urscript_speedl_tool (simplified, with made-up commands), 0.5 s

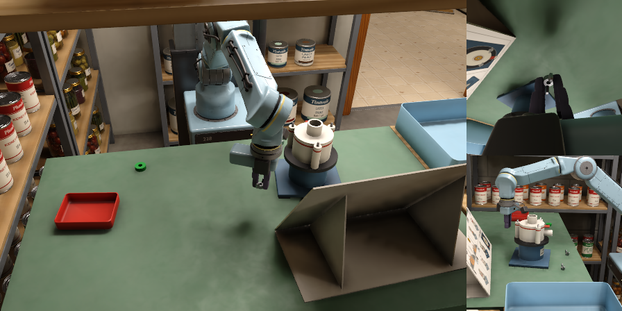R 74 628 717, -1 100 0, -96 -1 28, 13. Base. Camera 721, 0 61 79, 100 -1 0

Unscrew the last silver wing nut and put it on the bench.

speedl(in_tool([0.049, 0.050, 0.135, 0.01, 0.00, 0.37]), a=5)
rq_move(254)
set_base([0.000, 0.000, 0.000])
